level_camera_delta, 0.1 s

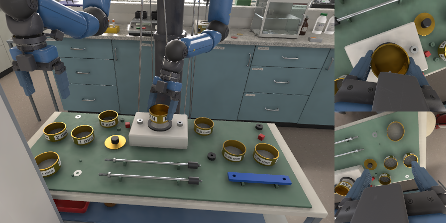R -323 288 519, 0 100 0, -99 0 12, 94. L -17 434 640, -23 91 -35, -83 0 55, 76. Base. Camera 547, 1 56 83, 100 -2 0

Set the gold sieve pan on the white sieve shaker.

R500500500 L501518501500500500490
